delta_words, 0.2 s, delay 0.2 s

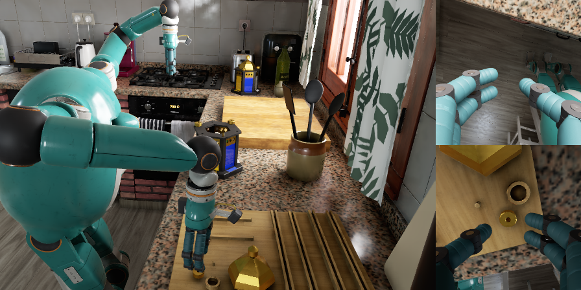R -23 515 599, -1 100 -3, -25 -3 -97, 37, tips 0 -28 145, 12 27 146, -12 26 147. L -181 300 1442, 0 100 0, 13 0 -99, 24, tips 0 21 146, 12 -20 146, -12 -20 147. Base. Camera 580, 1 40 92, 100 -3 0

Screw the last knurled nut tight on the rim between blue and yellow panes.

R left 1 down 15 away 1 ccw 1 close 6t500505499i500497499m500496499 L right 0 close 1t500500500i500500500m500501500 B500500500
